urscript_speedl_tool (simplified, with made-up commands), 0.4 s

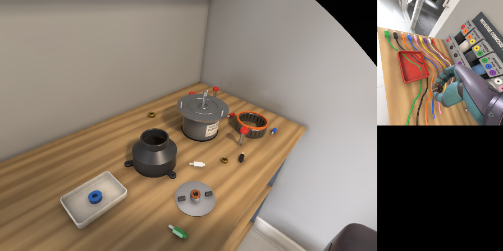R -368 381 -4, 2 100 2, -100 2 0, 23, tips 14 29 124, 24 66 125, 6 66 126, -10 43 56, -22 42 51. Base. Camera 483, 5 58 81, 100 -8 0

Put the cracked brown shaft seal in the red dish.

speedl(in_tool([0.186, 0.108, 0.052, -0.01, -0.01, -0.07]), a=5)
rq_move(235)
set_thumb([0.000, 0.000, 0.000])
set_index([0.000, 0.000, 0.000])
set_middle([0.000, 0.000, 0.000])
set_ring([0.000, 0.000, 0.000])
set_little([0.000, 0.000, 0.000])
set_base([0.000, 0.000, 0.000])
